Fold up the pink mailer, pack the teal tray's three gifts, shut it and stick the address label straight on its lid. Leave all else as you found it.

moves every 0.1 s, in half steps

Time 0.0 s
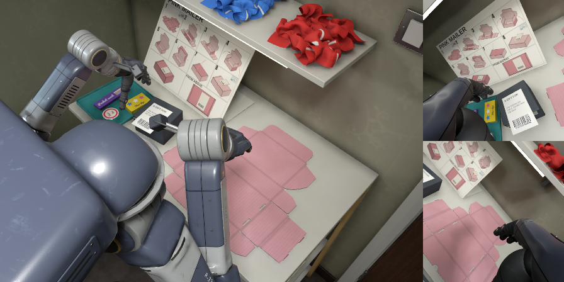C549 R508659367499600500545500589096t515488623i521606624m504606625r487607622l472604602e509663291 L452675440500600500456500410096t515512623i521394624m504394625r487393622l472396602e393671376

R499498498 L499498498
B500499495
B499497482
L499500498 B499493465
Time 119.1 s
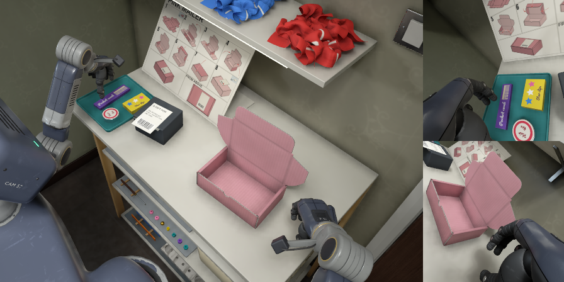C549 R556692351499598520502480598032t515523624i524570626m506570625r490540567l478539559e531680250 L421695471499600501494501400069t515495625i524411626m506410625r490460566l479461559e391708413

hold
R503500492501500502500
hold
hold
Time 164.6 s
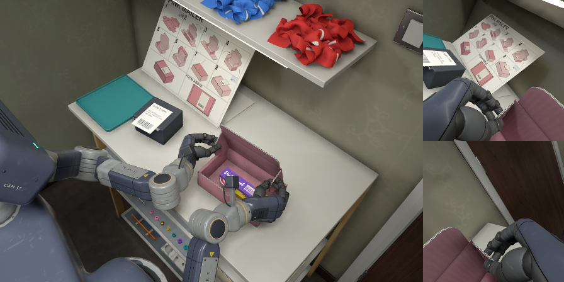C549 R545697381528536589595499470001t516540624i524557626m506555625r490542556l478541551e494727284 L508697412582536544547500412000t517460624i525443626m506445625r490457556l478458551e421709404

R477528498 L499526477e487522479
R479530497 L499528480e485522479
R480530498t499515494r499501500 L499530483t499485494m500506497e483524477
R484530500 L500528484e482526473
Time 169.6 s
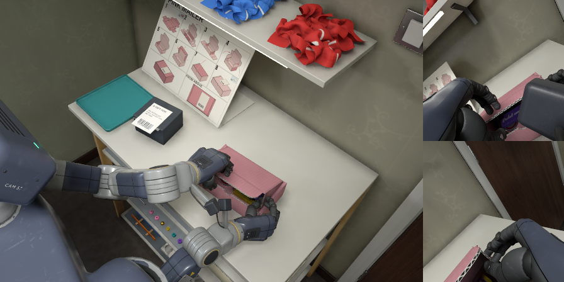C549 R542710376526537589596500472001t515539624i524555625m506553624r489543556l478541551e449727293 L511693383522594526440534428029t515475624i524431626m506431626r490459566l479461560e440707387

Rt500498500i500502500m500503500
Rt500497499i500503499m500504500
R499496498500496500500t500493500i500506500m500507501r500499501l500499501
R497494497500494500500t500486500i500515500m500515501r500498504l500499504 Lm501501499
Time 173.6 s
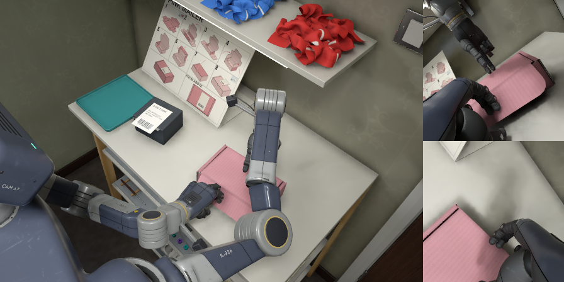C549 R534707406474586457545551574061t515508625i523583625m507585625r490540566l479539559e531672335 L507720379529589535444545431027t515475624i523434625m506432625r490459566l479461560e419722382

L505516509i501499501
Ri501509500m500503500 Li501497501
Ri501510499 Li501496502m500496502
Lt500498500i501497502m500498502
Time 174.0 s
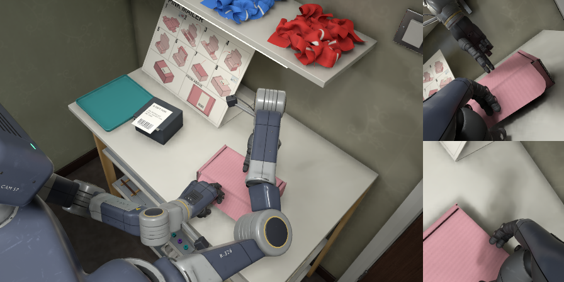C549 R534707406474586457544551574062t515508625i523583625m507585625r490540566l479539559e531672335 L508720380528590534444544430025t515475624i523435624m506433624r490459566l479461560e420722383

R499514498494500502500i502511500 L497504500498498504500t500494500i501501502m500502502
R499510498493500504500i502511500 L488486489501498502500i500502501m500503501
R499508498491500505500 L487468482512500492500t500495500i500505500m500505500
R499504498491500505500i502512500 L488460476524500482500t500495500i500506500m500506500
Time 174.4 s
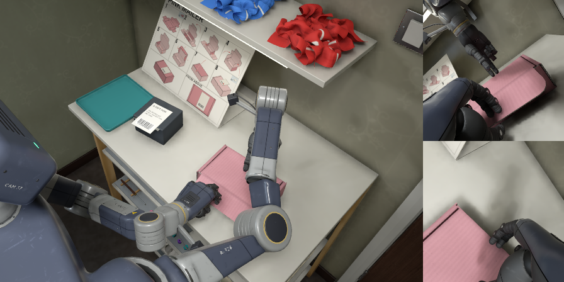C549 R534707406472584454543554572061t515508625i523583625m507585625r490540566l479539559e530671336 L506716377532586540446551433016t515469624i524439625m506437625r490459566l479461560e421721382

R499502498491500505500i502513500 L492462478532500473500t500495500i500505500m500505500e493502501
R499500498493502504500i502513499 L497466481538500468500t500495500i500506500m500505500
R500502500495502504500 L498474486541500468500t500495500i500506500m500506500
Rm500499500 L498480486541500468500t500495500i500506500m500505500
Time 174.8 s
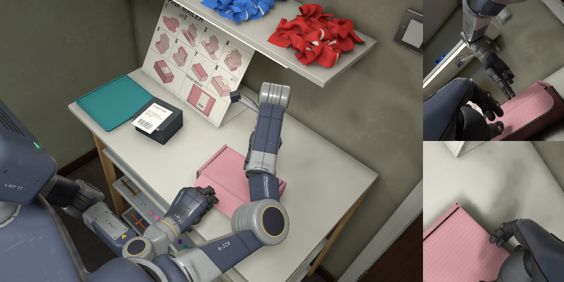C549 R534706406470582451542558570063t515508625i524585625m507587625r490540566l479539559e529669339 L506708374549561562461579452003t515463625i524446626m506444626r490459566l479461560e418723382

Rm500498500 L498492486530500474500t500495500i500505500m500506500
Ri501511499 L495508485518500484500t500495500m500505500
L495510491509500492500t500495499i499504499m500503499
Lt501486495i498507497m500507496r500500498l500500498
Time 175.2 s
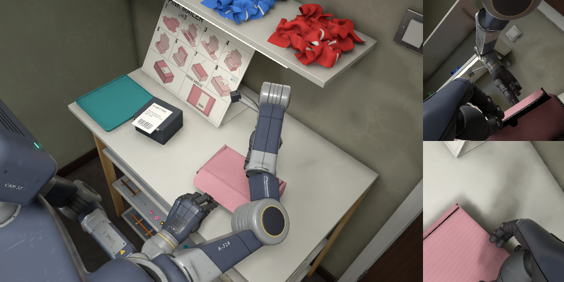C549 R534706406470582451542558570063t515508625i524586625m507586625r490540566l479539559e529669339 L506708372555547569471588463000t515458625i524449626m506449625r490459566l479461560e415723382

Lt502482493i497509496m499508495r500500497l500500497
Lt501488495i498506497m499506497l501500497
Lt501496499i499502499m500502500r500500497l501500497
Ri501510500 Lt501498499i500502499r500500497
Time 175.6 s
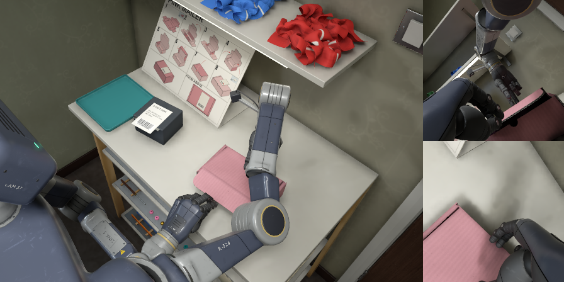C549 R534706406470582451542558570063t515508625i524586625m507586625r490540566l479539559e529669339 L506708372555547569471588463000t515457624i523449625m506449625r490460562l479461556e415723382

R497506500497500500500 L500502503502500499500t500498499i500502499m500501499l500500498
R497508500496500501500 L504510507505500496500r500499498l500499499
R500510500493500504500 L509514513505498496500
R501514502490500506500i501510499 L510510515503498497500
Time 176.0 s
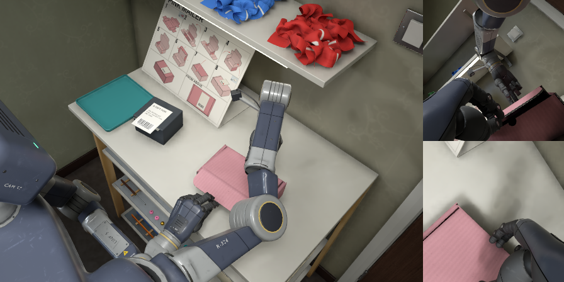C549 R535706407469580449541560569062t515508625i524585626m507586625r490540566l479539559e528667340 L507710374556544570473590465000t515458624i524449625m506449625r490459560l479460554e415723382

R500516500490500506500 L511502516r499500500
R497516497 L514496520502500499500t501496499i499504499
R496516495494500502500i501513499 L518492524503500497500t500496499i499502500e509492516
L521492527503500497500t501494498i499504499m500499501r500500501
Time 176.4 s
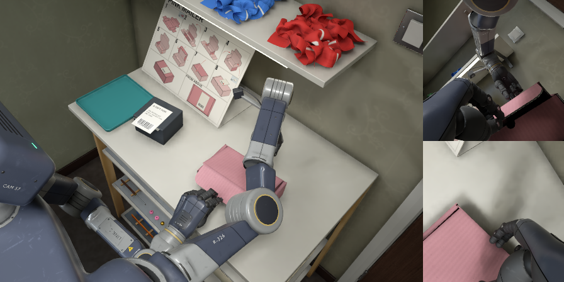C549 R535705408468579447540562567063t515508625i523585625m507586625r490540566l479539559e526665343 L510709377557542571474591467000t515459624i524451625m506453622r490459560l479460554e416722384

L522496529503500497500t501492497i499505498m500500501l500501501
L522498529505500496500r500500502
R494518490494500502500 L522500529i499504499l500500501
R494518490496500501500 L520504530504500499500
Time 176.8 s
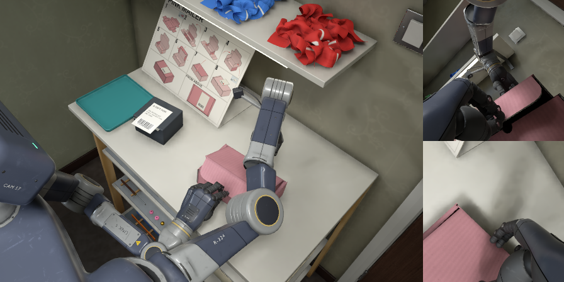C549 R535705408468579448541561568063t515508625i523586625m507586625r490540566l479539559e526665343 L514709382558539572476592469000t515459624i524452625m506452624r490459562l478460556e417721386

L518504527506500498500t501491497i498502499
R495516491496500501500i502511500 L517504523t501490497i498504498m500502499
R496514493496500501500i502512500 L513502521503498497500t501491497
L507500515t501492498i500501500m500501500
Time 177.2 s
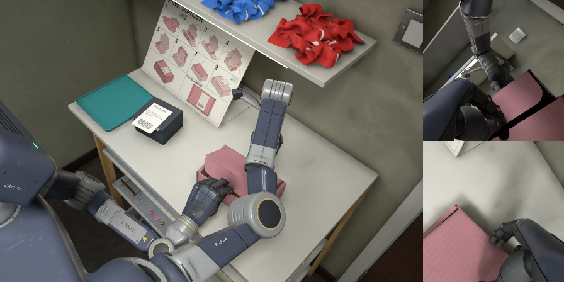C549 R535705407469580449541560569062t515508625i524584625m507586625r490540566l479539559e527666341 L517709386558536573477593472000t514458624i523452625m506451624r490459562l478460556e418720388

R495514494 Lt501491497i499501499m500502499
Ri501513500 Lt502490497i499502499m500503499r500500499
Lt502489496i499503498m500504498
R495516494500500500500 Lt502488496
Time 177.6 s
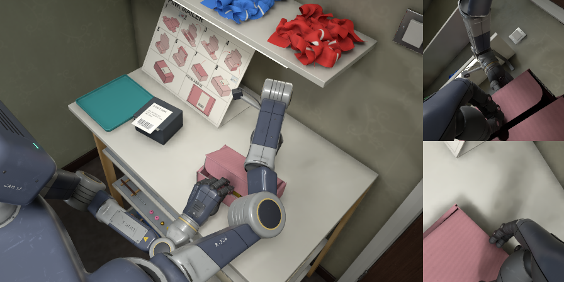C549 R535705407469580449541560569062t515508625i524584626m507586625r490540566l479539559e527666341 L517709386558536573477593472000t515458624i524452625m506451625r490459561l478460556e418720388

R492520488512500492500i501513499e526530462 Lt502487495i499505498l501500499
R490522482524500485500i502514499 Lt501492498i499502500m500502499r500500497l501499498
R489522481525500484500 L500500503t501497499i499500500m500501500
R490520485524500485500i500510499 Lt500497499i500499500m500499500r500499498l500500499
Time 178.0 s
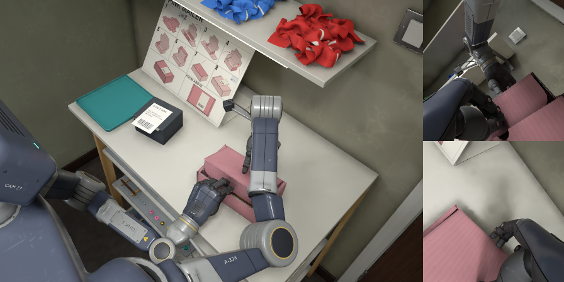C549 R534708406479592466547540579069t515507624i525597625m507585625r490540566l479539559e534675330 L517710386558536573477593472000t514459625i523453624m506451625r490459559l479459554e418720388

R490518485521500487500t500506500i499495500m500498500 L498498504499500498500t500497499r500500501l500501501
R490518485519500489500t500514500i498487501m500495500r500500497l500501498 Lt501496498m500499500
R492516488515500490500t501522498i499483500m500490499l501500497 L496496498
R495516491512500492500t501521498i499488500r500500497l501501497 L491494492t500496498i501497501
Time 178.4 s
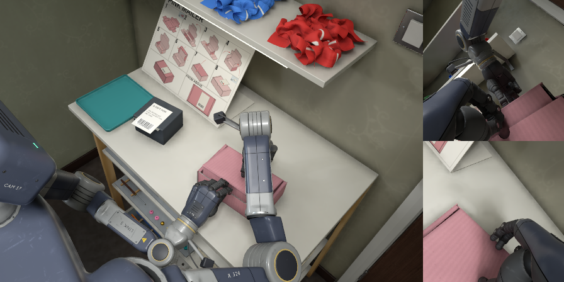C549 R533709405488597479550524583052t515518624i524590625m507578624r490540563l479539557e536682322 L517710385558536573478593472000t514459624i523453624m506450624r490459560l478460555e417720388

R495518491513502491500t501512499i499491500m500496500r500500497l501501498 L484494485
R492516488519500489500t500499500i499494500m500503501l501500498 L479494476
R491516487522500486500t500492501i500497500m500505501r500500497l500500498 L474492472
R492514488522500486500t500490501i500498500m500506501l500500498 L469488479
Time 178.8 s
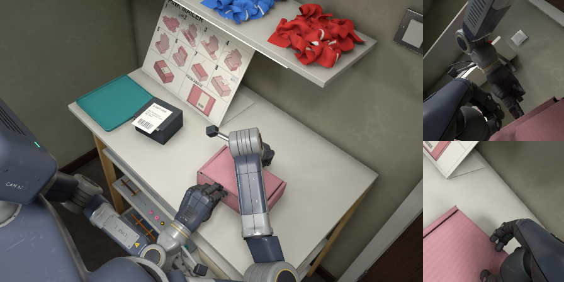C549 R533711404497600495551506586046t516522624i524589625m506577624r490540560l479540554e536689314 L512708381558536573478593472000t514458623i524450625m506450625r490459560l478460555e416722386

R494514490522500486500t500490501i500499500r500501498l500501498e495534454 L467486492e480506501
R495514491524500485500t499491501i500499500m500505501l500501499 L463486503e471506506
R495512494521500487500t499493500i500495500m500505501r500501501l500500501 L458488515i499501500
R496516495515500493500t499489500i500498500m500504500r500499507l501498506 L454488529
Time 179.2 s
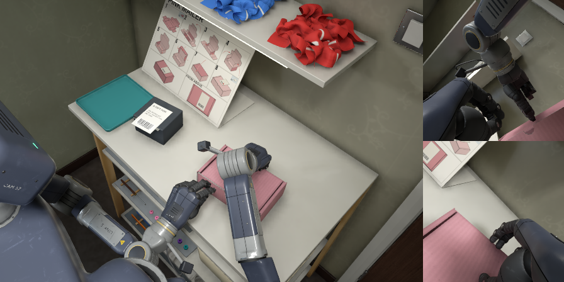C549 R532711403507599512551486585052t515518623i524586625m507584625r490541560l478540554e534695306 L503705382558536573478593472000t514458623i524450625m506450625r490459560l478460555e408724386

R497508497t499486501 L452488539i499502500
R499498498t500485501 L453486543e441498524
R499482498t499484501 L455486543
R497466497t500488499 L459490541
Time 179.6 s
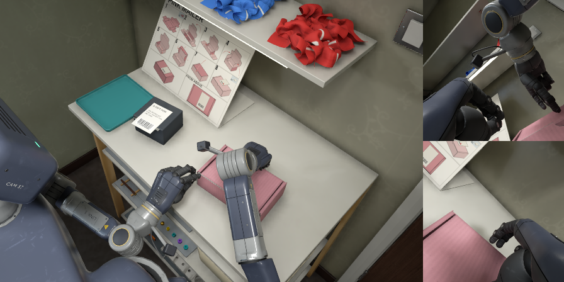C549 R532710403507599512551486585066t515505625i524585625m507586625r490540566l479539559e534695305 L494703390558536573478593472000t514458623i524450626m506450625r490459560l478460555e395723391

R497458497t500499500 L465492530
R499464498t500505500 L477496519
R499478498t500506500 L488498510m500501500
Lt500497499
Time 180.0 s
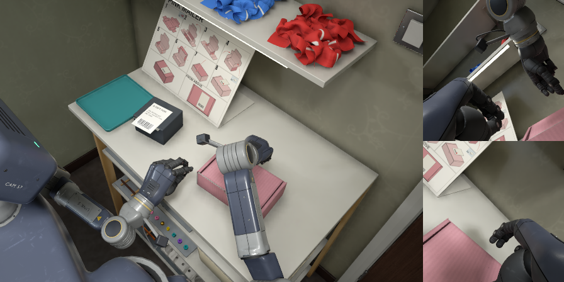C549 R532702403508599513551485585064t515507624i524585625m507586625r490540566l479539559e536692307 L489702395558536573478593472000t514459623i524450626m506450625r490459560l478460555e391720397

Rt500502500
hold
hold
B492500500
B477500500
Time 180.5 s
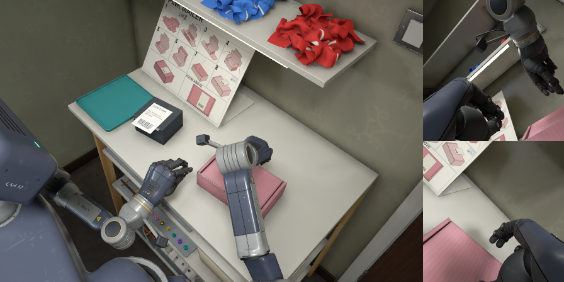C549 R531703402507599513551485585063t515508624i524585625m507586625r490540566l479539559e535692306 L488702395558537573477593471000t514459623i524450626m506450625r490459560l478460555e390720396

B462500500
L491494489 B455500500
B458500500
B469500500
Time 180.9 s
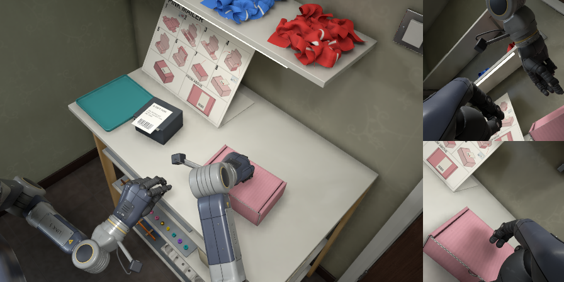C549 R518701386508599514551484585063t515508624i524585625m507586625r490540566l479539559e524692293 L475701378558535573478594472000t514459623i524450626m506450625r490459560l478460555e378720383

B485500500
hold
hold
hold
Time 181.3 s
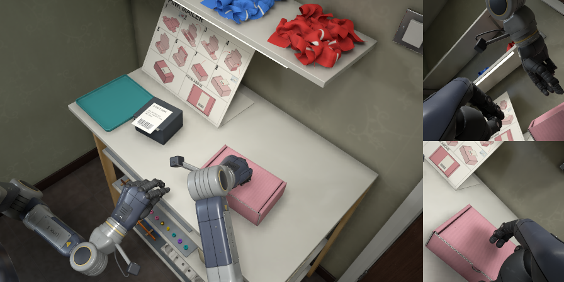C549 R518703386507599513551485585063t515508624i524585625m507586625r490540566l479539559e521692290 L475702379558536573478593471000t514459623i524450626m506450625r490459560l478460555e376720380

hold
hold
hold
hold
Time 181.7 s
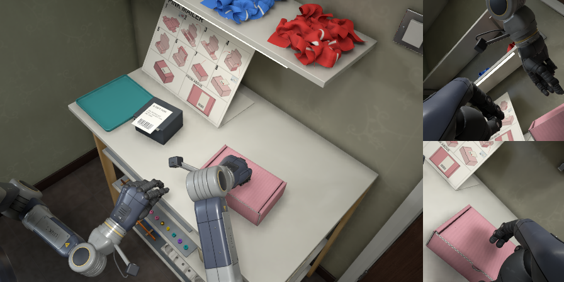C549 R517702386508599513551485585063t515508624i524585625m507586625r490540566l479539559e521692290 L474702378558536573478593472000t514459623i524450626m506450625r490459560l478460555e376720380

hold
hold
R507498499500494500500t500503500i500497500m500498500 L486500515
R518498500502488499500t500511500i500489500m500489500 L470502536498498501500t500499500i501497501m500498500r500500501l500500501
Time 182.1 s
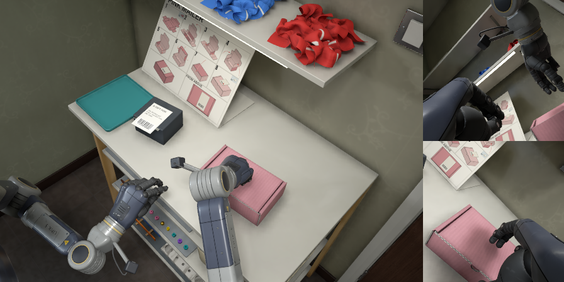C549 R519702386507599513548485586060t515509624i524584625m507585625r490540566l479539559e521692290 L473702381558536573478593472000t514459623i524450626m506450625r490459560l478460555e375719382

R535498504504480499500t500512500i500488500m500488500 L451506566495496504500t499506501i499498499m500492501r500500502l500500502
R546498508504472499500t500511500i500488500m500488500 L436510589494494505500t499511501i500488500m500488501r500501505l500500503
R556496507504468499500t500510500i500488500m500488500 L427512602494494505500t500512500i500487500m500489500
R558496506506466500500t500509500i500488500m500488500 L424512608493494504500t500507500i501489500r500500502
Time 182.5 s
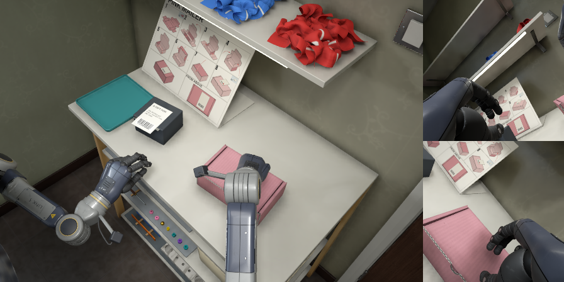C549 R530702388504598518528482594030t515523624i524568626m507568625r490540566l479539559e522692285 L458705401554541573476591467015t514469624i524439626m506438625r490460565l478460558e359707394

R561496506506466500500t500510500i500495500m500490500 L422512609493492504500t501503500m500497500r500500501l500500501
R561496506506466498500t500505500i500495500m500495500 L428512606494492505500r500500501
R559496507506466498500t500504500m500498500 L451516603495494504500t501500500
R559498507506466498500t500499500i500499500 L476518595497496503500
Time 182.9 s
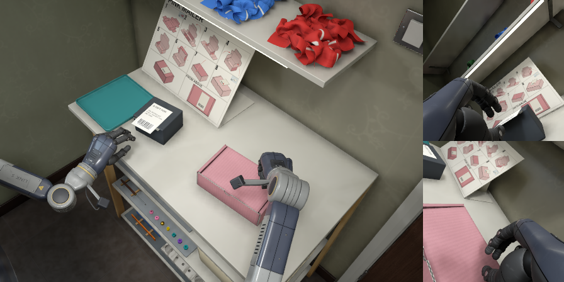C549 R543701390499598522503478598016t515530624i524561626m507561625r490540566l479539559e524688285 L445709425549546574475589461019t515471624i524436625m506436625r490460566l478460559e340690397

R559498507506466498500t500505499i500497499m500497499 L497518571l501501501
R552498505504468499500t500503500i500499500m500499500 L511514543
R538498504504476499500t500505499i500497499m500498499 L510506518
R523498502504486499500t501507498i499496499m499497499r500500498l500501498 L503500503
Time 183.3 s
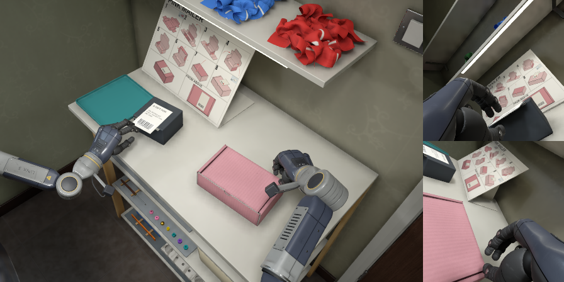C549 R553701392495597525482474595010t515535624i524559625m507559625r490540566l479539559e525683292 L446711434549547574475588461019t515470624i524436625m506436625r490460566l479461560e340688399

R510498499502494499500t500499500i500501500m500501500r500500501l500500501
Rm500502501r500500501l500500501
hold
hold
hold
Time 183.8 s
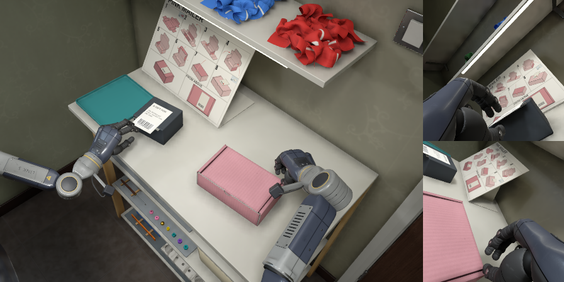C549 R554701392495597525481474595012t515533624i524560625m506560625r490540566l479539560e525682293 L446711434549547574475588461019t515470624i524436625m506436625r490460566l479461560e340688399

L505500506
L511500516e515498511
L518502524e523498515
L522502531500498500500
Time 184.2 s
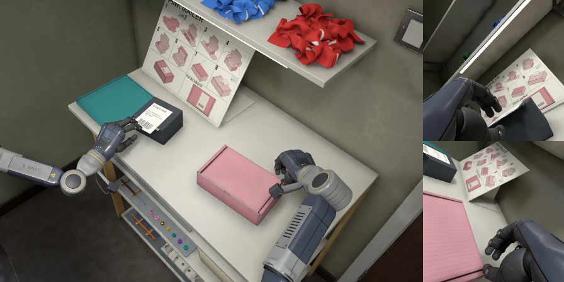C549 R554701392495597525481474595012t515533624i524560625m506560625r490540566l479539560e525682293 L449712437548547574475589461019t515470624i524436625m506436625r490460566l479461560e343688400

L519502526
L513500518
L505498509
hold
